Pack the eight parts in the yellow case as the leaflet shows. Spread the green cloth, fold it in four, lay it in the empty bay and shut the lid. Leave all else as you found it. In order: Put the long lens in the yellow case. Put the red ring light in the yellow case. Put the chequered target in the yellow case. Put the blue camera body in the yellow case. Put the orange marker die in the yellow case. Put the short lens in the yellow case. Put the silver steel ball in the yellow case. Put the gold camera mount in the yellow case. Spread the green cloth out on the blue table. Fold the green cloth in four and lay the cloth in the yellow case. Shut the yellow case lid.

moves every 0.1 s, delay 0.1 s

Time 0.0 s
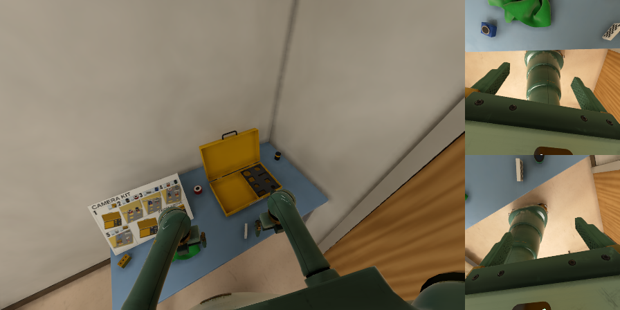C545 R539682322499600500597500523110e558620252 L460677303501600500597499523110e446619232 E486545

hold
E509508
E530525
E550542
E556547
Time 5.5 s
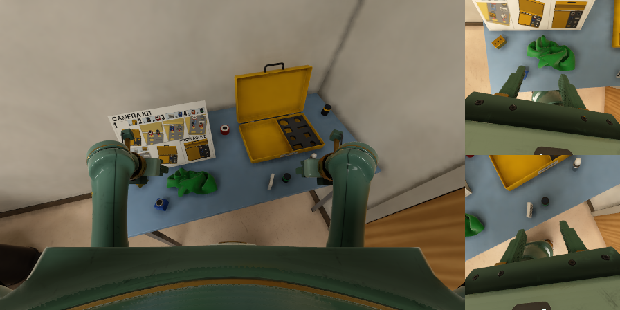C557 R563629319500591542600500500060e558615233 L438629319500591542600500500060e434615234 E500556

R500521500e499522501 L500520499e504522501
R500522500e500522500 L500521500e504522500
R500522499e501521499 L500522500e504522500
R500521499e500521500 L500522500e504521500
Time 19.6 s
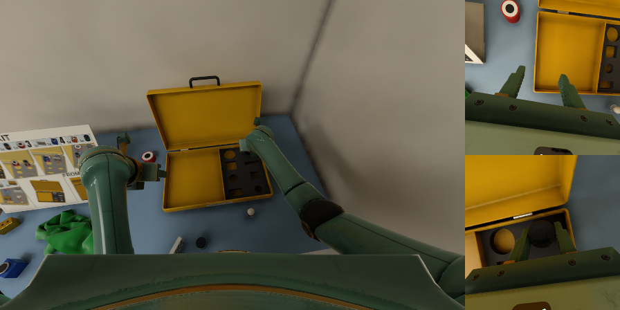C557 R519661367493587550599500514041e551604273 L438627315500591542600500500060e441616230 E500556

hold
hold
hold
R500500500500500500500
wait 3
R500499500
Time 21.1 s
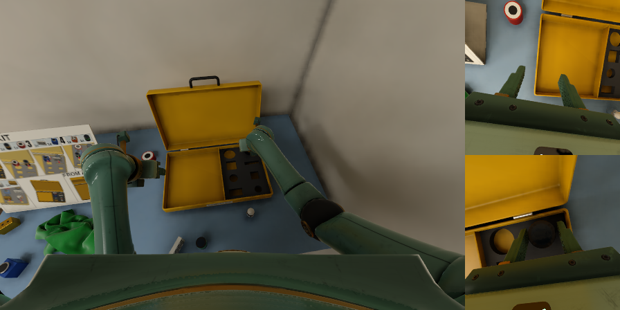C556 R519661367493587550599500514050e551604273 L435629318498591542600500504064e440616234 E500556

R504470494 L469520538498486500500
R510464488499501500500 L467521540498484500504
R521468476499502500503 L467521541499484500500
R531475464498503500504 L467521541499485500504
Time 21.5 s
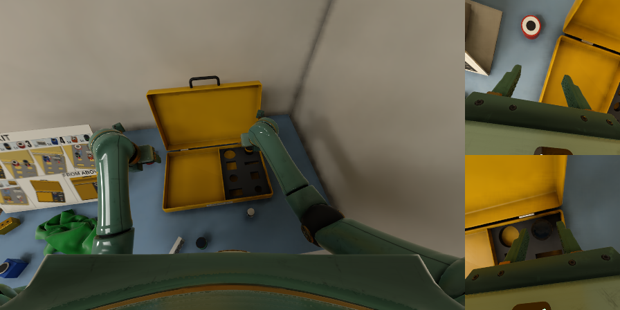C557 R522647363493587549599500513050e552608267 L421639336491593536596499527073e433614251 E500556

R536480457497503499500 L469520538499485500500
R538483455497504499506 L471518534499486500500
R539484455497504499500e510512463 L477514527499490500500
R539484455497504499500 L484509519500493500500
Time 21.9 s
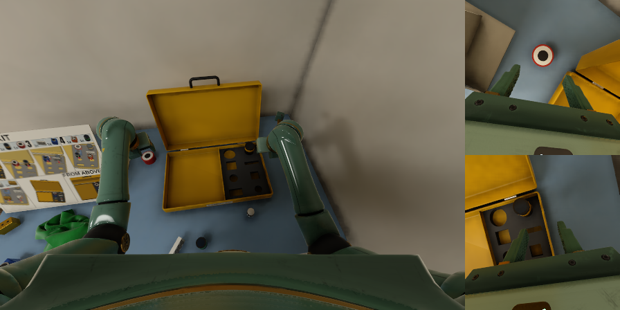C557 R535639347495588547600501509056e554613254 L410647350485594531590500544077e429609263 E500556

R539484454497504499500 L492504510
R538484454497503500503
R536485457497503500500
R534486461497503499500
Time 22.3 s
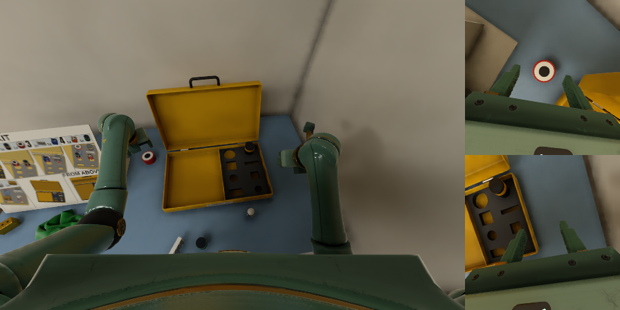C557 R553631326498590544600501504059e557616236 L405650356483594530587500550077e426606268 E500556

R527490469498503499500
R519493478498502499500
R510496488
hold
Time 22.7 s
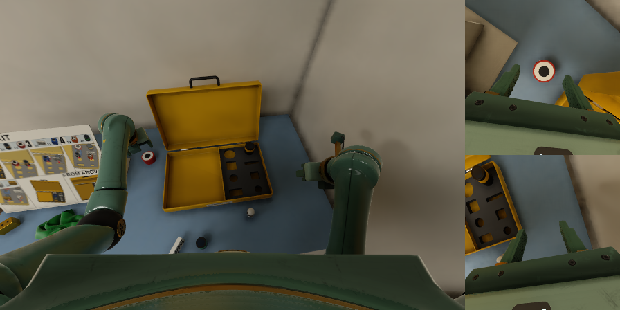C556 R563627314500591542600500501059e556616230 L406650356483594530587500550077e426606268 E500556

hold
hold
L501510502500499500500
L502522504
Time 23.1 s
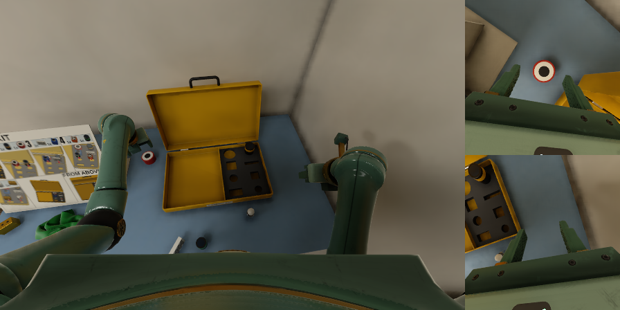C557 R563627314500591541600500501059e555616230 L406650356483594530587500550077e426606268 E500556

L502528505
L502528504500500500500
L501525502
L500521500
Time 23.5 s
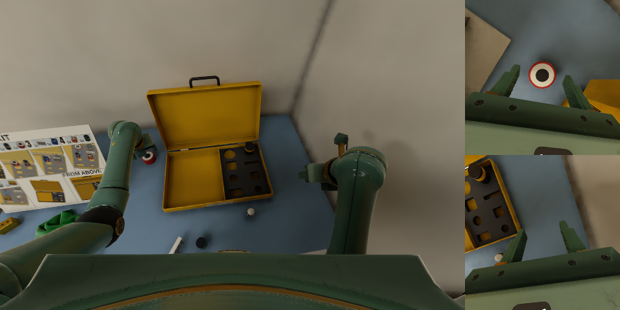C557 R563627314500591541600500501059e555616230 L407661357483594529586500550077e426605270 E500556

L499512499
hold
hold
L501500500500500500460
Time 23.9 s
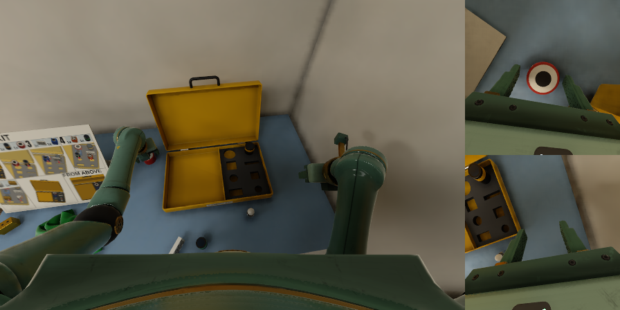C557 R563627314500591541600500501059e555616230 L406666358483594529586500550077e425605270 E500556

L500500500500500500460
L500499500500500500460
L500499500500500500490
R500500499 L500499500500500500490
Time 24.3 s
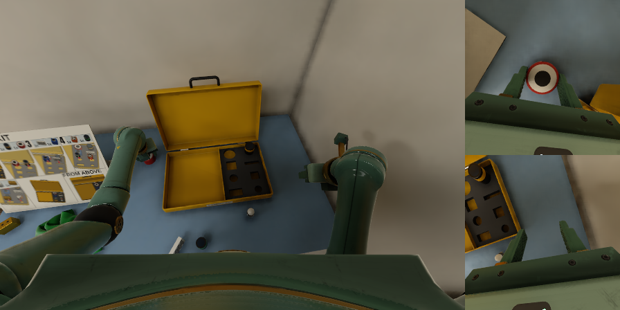C557 R563627314500591541600500501059e555616230 L406667358483594529586500550053e425605270 E500556

L500499500500500500490
hold
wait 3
L501486500
L503473499500501500500e500502497
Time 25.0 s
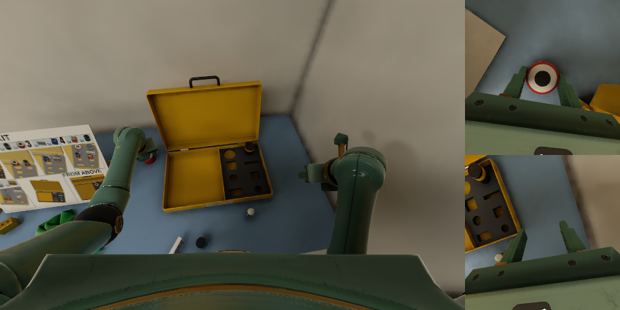C557 R563627314500591541600500501059e556616230 L406666358483594529586500550053e425605270 E500556

L513465498500503500500
L527465497500505500500
L545475495500509500500
L558488494499512500500
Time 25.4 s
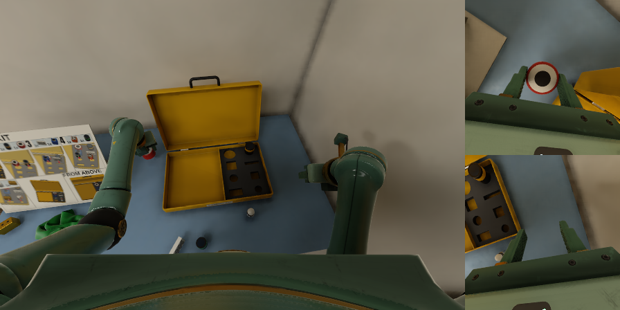C557 R563627314500591541600500501059e556616230 L412654357484594531588500547053e428606268 E500556

L565496493499513500500
L566497494500513500500
L566498496500513500500e524502496
L566497500500513499500
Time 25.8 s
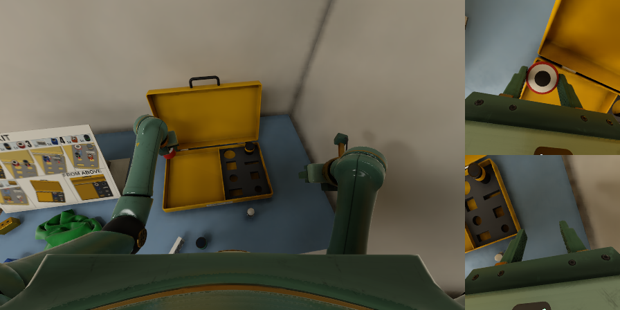C557 R563628314500591541600500501059e556616230 L438650354489594533595500530053e440609265 E500556

L565497504500514499500
L565497507500514500500
L564497509500514500500
L563497512500513499500
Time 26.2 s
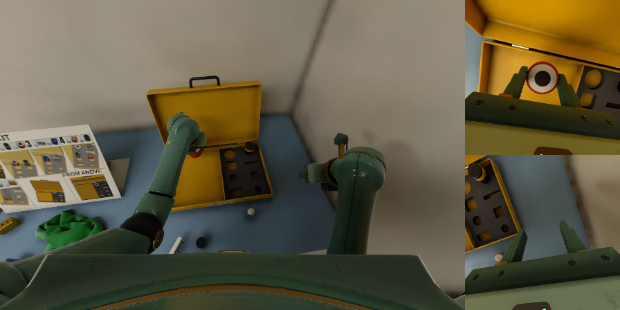C557 R563627314500591541600500501059e555616230 L469649356497594534600500508053e453606269 E500556

L559498512500513499500
L553501511500512499500
L538510508501508499500
L523520505501505499500
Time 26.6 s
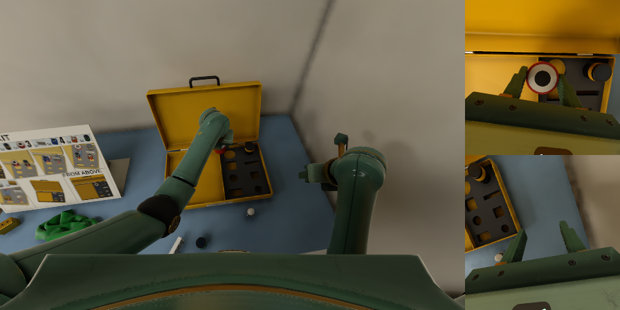C557 R563627314500591541600500501059e555616230 L491649360502594534600500492053e460600275 E500556

L510525502
L502523500
L499515499
hold
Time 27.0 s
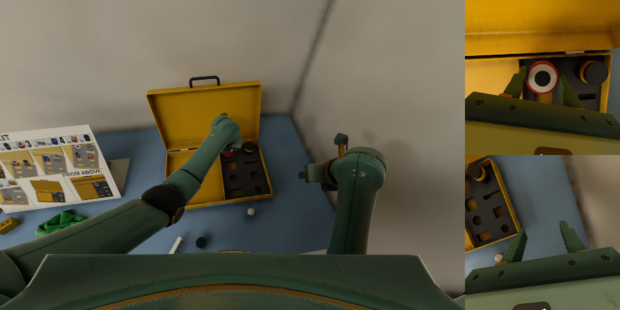C557 R563627314500591541600500501059e555616230 L497659361504594534599500487053e461597279 E500556

hold
hold
hold
L501501501
L502502502
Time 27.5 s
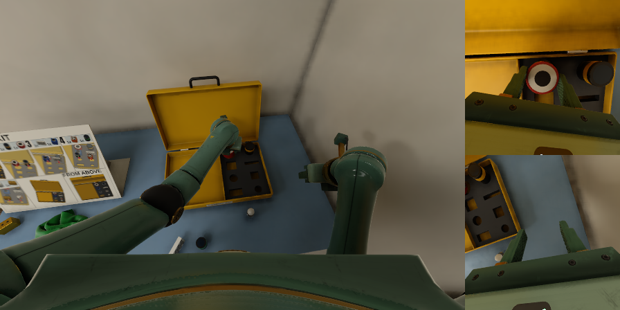C557 R563627314500591541600500501059e555616230 L497660362505594534599500487053e461597279 E500556

L503503502
L502504501
L501504500
L500504500
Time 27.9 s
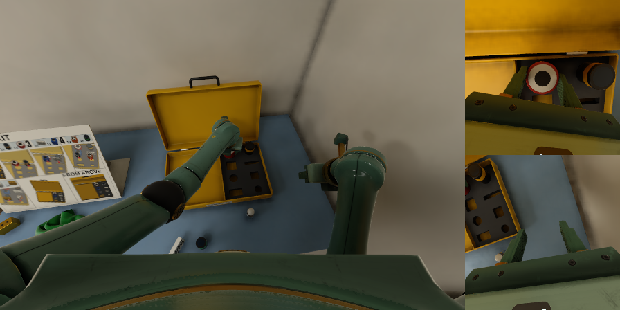C557 R563627314500591541600500501059e555616230 L498662362505594534599500487053e462595281 E500556

L500504500
L500504500
L500504499
L500505499
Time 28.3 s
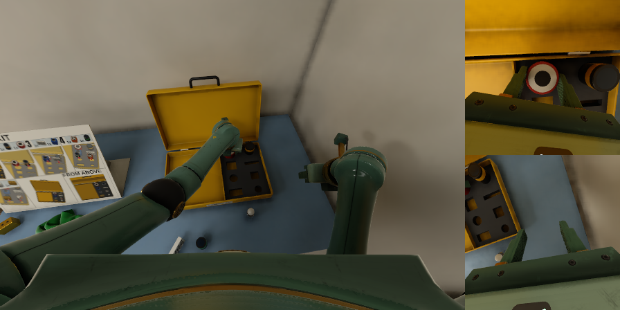C557 R563627314500591541600500501059e555616230 L498664362505594534599500487053e462594282 E500556

L500504500
L500504500
hold
L500500500500500500500
